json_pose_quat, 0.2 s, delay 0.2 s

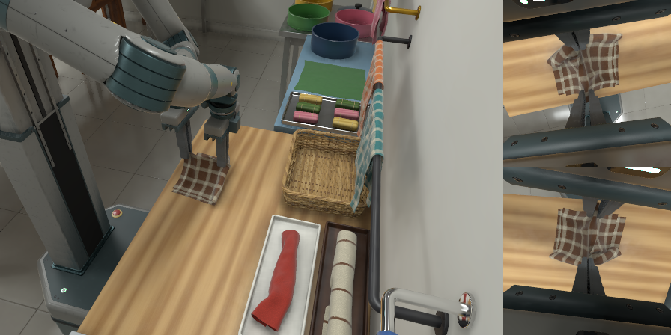R 500 -10 895, -2 1 -100, 8 100 0, 2. L 388 0 894, 3 0 -100, -8 -100 0, 10. Base. Camera 766 -798 1616, -17 73 -67, 97 25 3
{"right": {"position": [0.500, -0.010, 0.895], "rotation": [0.012, -0.042, -0.999, -0.002], "gripper": 0.002}, "left": {"position": [0.388, 0.000, 0.894], "rotation": [0.001, 0.999, -0.040, 0.014], "gripper": 0.010}, "base": [0.000, 0.000, 0.000]}

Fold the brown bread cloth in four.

{"right": {"position": [0.512, -0.016, 0.942], "rotation": [0.021, -0.144, -0.989, -0.003], "gripper": 0.000}, "left": {"position": [0.404, 0.017, 0.943], "rotation": [0.002, 0.989, -0.147, 0.023], "gripper": 0.006}}
